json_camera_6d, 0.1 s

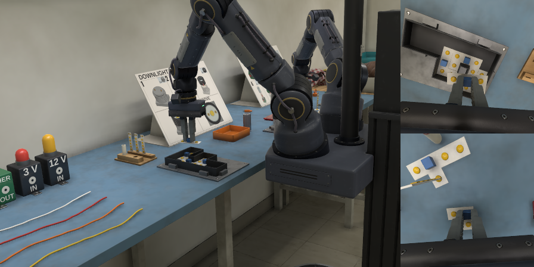R 475 -130 2094, 5 96 27, -74 22 -64, 13. L -36 13 1420, 6 96 27, -91 -5 40, 13. Base. Camera 486, -6 -96 -27
{"right": {"position": [0.475, -0.130, 2.094], "rotation": [0.670, 0.165, -0.724, -0.740, 0.219, -0.636], "gripper": 0.013}, "left": {"position": [-0.036, 0.013, 1.420], "rotation": [-0.403, 0.270, -0.875, -0.913, -0.051, 0.405], "gripper": 0.013}, "base": [0.000, 0.000, 0.000]}

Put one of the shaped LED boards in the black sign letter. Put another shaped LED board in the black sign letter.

{"right": {"position": [0.475, -0.130, 2.094], "rotation": [0.670, 0.167, -0.724, -0.741, 0.221, -0.635], "gripper": 0.007}, "left": {"position": [-0.071, 0.039, 1.404], "rotation": [-0.591, 0.255, -0.765, -0.804, -0.113, 0.583], "gripper": 0.007}, "base": [0.000, 0.000, 0.000]}
